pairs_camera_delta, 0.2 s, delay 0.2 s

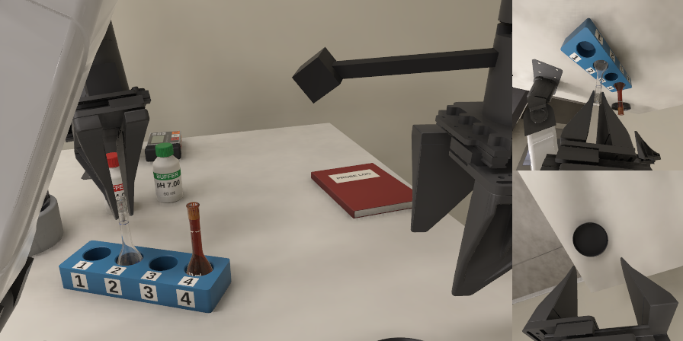R 125 51 338, 1 92 39, -3 -39 92, 75. L -134 36 497, 28 95 -12, 90 -21 37, 11. Camera 1114, -5 -93 -36

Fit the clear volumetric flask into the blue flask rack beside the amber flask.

L: position x=+0 y=+3 z=+1 rotation rx=-0.2 ry=+0.0 rz=-0.1 grip=+21
